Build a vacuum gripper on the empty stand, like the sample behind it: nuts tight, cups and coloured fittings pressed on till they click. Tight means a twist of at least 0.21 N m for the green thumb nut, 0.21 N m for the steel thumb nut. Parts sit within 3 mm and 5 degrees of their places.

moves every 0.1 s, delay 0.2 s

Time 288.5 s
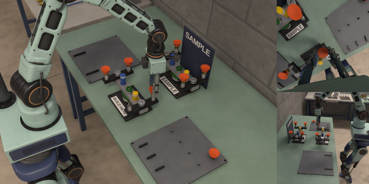C546 R511735480500600501522501402040e442612464

R500500500499500500490
hold
hold
hold
hold
R500504500
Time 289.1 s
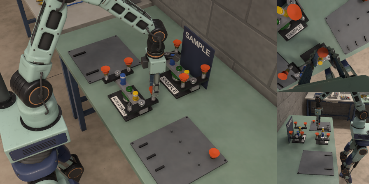C546 R511735480501600500522500402039e442612464

R500508500
R500510500
R500511500
R500507500
R500503500
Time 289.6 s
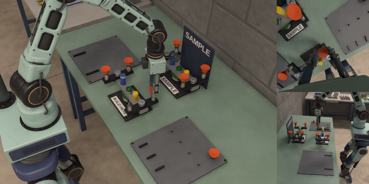C546 R511735480501600501522500402039e443613464

R500499500
R500497500
hold
R500496500
hold
hold
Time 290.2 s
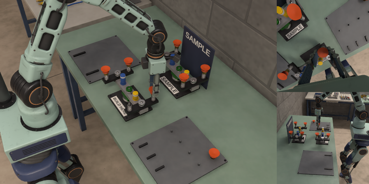C546 R511735480500600501522500402039e442612464

R500496500500500500512
hold
hold
hold
R500497499
R500489499
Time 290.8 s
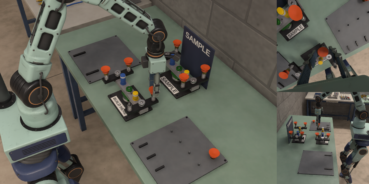C546 R511734480501600501522501402051e442612464

R505484494
R514484486
R525491475500500500503
R534502466500501500500
R539509460
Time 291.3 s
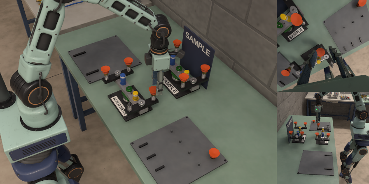C546 R517727474501600501522500402053e443612461

R541511458
R542512457500501500500
R541511459
R542511457499501499500e534526489
R543511456e534529487
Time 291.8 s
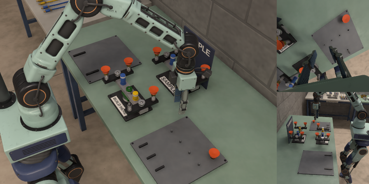C546 R542733449500600501520501402054e462623456

R542512457500501499500
R542512458
R537515462500501499500
R531522469
R522528479
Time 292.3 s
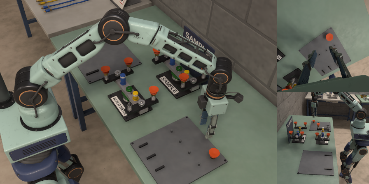C546 R563739428499600501518501402054e482642445

R512530489
R505525497
R501518500
R500512500
R500506500
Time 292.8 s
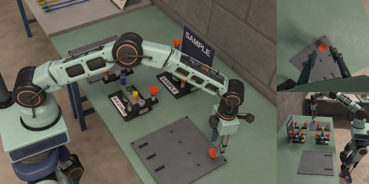C546 R569754422500600500518500402054e488654440

R500503500
hold
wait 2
R500500500
hold
hold
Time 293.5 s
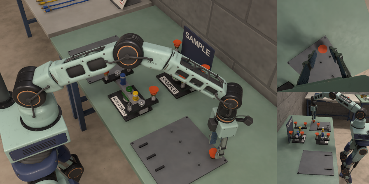C546 R569755422501600500518500402054e489655440

R500506500
R500512500
R501516500
R501516500
R500513501
R500509501
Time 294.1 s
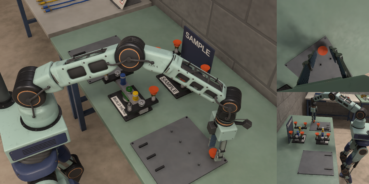C546 R569761422500600500518500402054e490658439

hold
R500501500
R500500500500500499485
hold
hold
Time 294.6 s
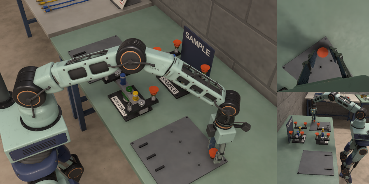C546 R569764422501600500518500402051e490659440

hold
hold
hold
hold
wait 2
R499492500
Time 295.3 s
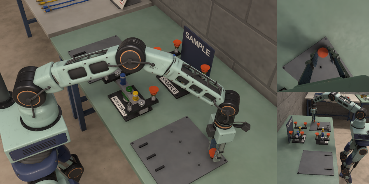C546 R569764422501600500518500402040e490659440

R497484501
R488474506
R478470512
R465472519
R455477524e469455523
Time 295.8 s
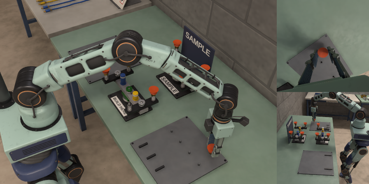C546 R564754425502600500518500402039e485648442

R451479526
R452480526
R452481525
R452481525500501502500
R451480526
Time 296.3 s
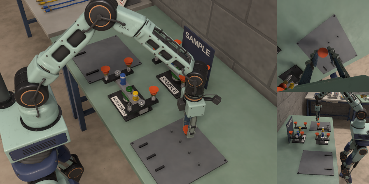C546 R538742438502600500518500402039e465624452

R451480526
R451481526
R452481526
R453481525
R455482523
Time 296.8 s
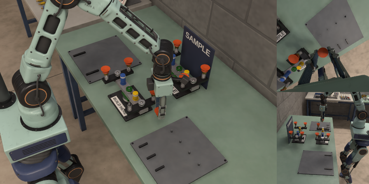C546 R508731454502600500517500402039e440608453

R458483522
R464485519
R471491516
R478497512
R488504507
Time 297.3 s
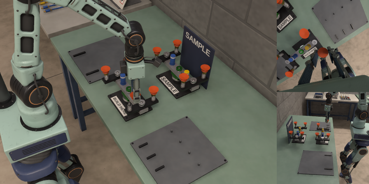C546 R490724463502600500517500402039e420602445

R496508503
R499508501
R500504500
R500501500
hold
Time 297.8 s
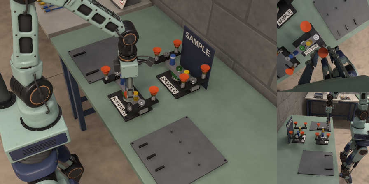C546 R486726465500600500517500402039e420602445

hold
R500501500
hold
R500500500
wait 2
R500503500
R501507500
R501509500
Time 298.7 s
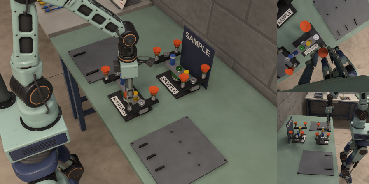C546 R486727465501600501517500402039e420602446

R500508500
R500505500
R500504499
R500506500
R499508500
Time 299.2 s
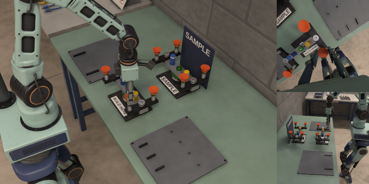C546 R486731465500600501517500402040e423602448

R500507500
R500506500
hold
R500501500
hold
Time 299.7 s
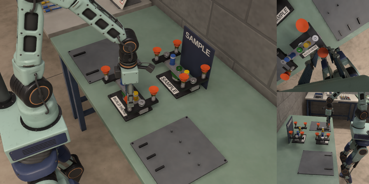C546 R486734465500600500517500402040e425603449

hold
R500500500500500499490
hold
hold
hold
R500502500
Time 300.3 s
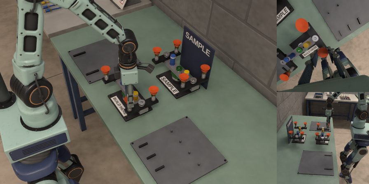C546 R486734465501600501517500402040e425603449

R500506500
R500508500
R500511500
R500509500
R500504500
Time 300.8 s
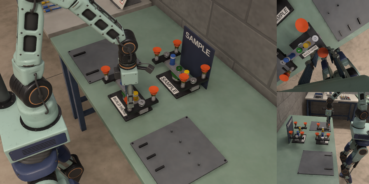C546 R486735465502600501517500402039e425603450

R500501500
R500498500
R500496500
hold
hold
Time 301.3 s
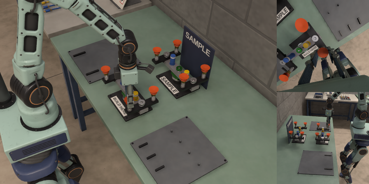C546 R486735465501600500517500402039e425603449

R500496500500500501512
hold
hold
hold
hold
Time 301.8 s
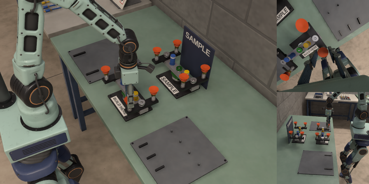C546 R486734465501600501517500402052e425603449

hold
R500496500
R500488500
R500474502
R501459506
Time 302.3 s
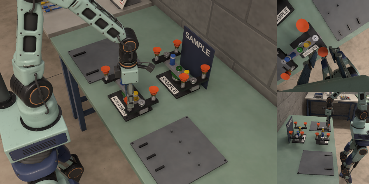C546 R486730465501600501517500402052e423602448

R501455514499500500519
R502461524
R502472529
R502480528
R502488521
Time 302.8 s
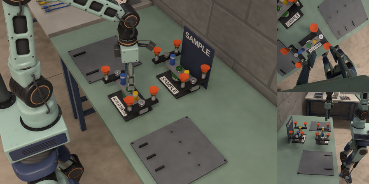C546 R487710476501600500517500402071e415601442

R502493515501500500500
R500496508
hold
R500500500
hold
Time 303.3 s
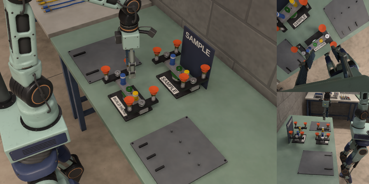C546 R487707482501600500517500402071e416601444

hold
R500500500
hold
hold
hold
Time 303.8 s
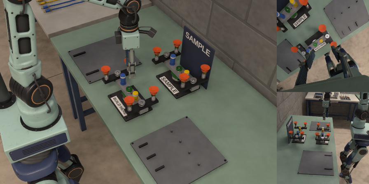C546 R487707482501600501517500402071e416601444

hold
hold
hold
hold
hold
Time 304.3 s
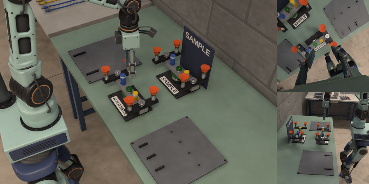C546 R487707482501600501517500402071e416601444

done
